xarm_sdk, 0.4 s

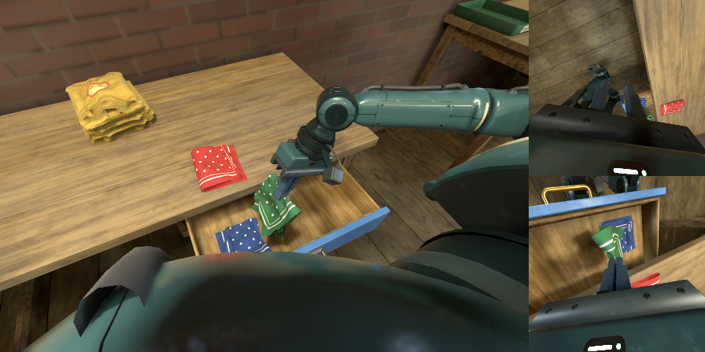R 343 -186 878, -2 44 -90, -4 90 44, 2. L 281 348 1094, 7 -5 -100, 83 -55 9, 29. Base. Head -25 52. Camera 97 -32 1306, 56 -26 -79, -42 -91 0
right.set_servo_cartesian([342.5, -185.9, 878.1, 153.6, -0.2, -177.4])
right.set_gripper_position(16)
left.set_servo_cartesian([280.9, 347.6, 1094.0, 174.9, 0.2, 56.7])
left.set_gripper_position(220)
base.move(0.0, 0.0, 0.0)
head.move(-25.0, 51.9)

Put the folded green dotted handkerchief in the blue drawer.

right.set_servo_cartesian([342.2, -183.7, 857.1, 152.3, -0.4, -177.9])
right.set_gripper_position(0)
left.set_servo_cartesian([281.1, 347.5, 1093.9, 174.9, 0.2, 56.7])
